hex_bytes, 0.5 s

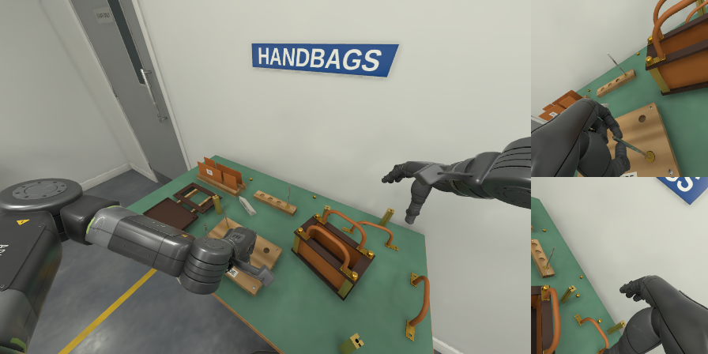R 324 305 313, 1 98 17, 4 -17 98, 96, tips 15 -12 123, 21 106 124, 4 106 125, -13 107 122, -28 104 102. L -50 488 264, 3 99 10, -30 10 -95, 0, tips 17 -34 107, 19 -54 109, 6 -45 63, -10 -43 56, -22 -42 51. Base. Camera 1408, 0 61 79, 100 0 0

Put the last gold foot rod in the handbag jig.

800800800800800800000800800800800800800800800800800800800800800800800800800800800800EB77FF8297F77F379C7F480081287580481E8437FB81C831800800800
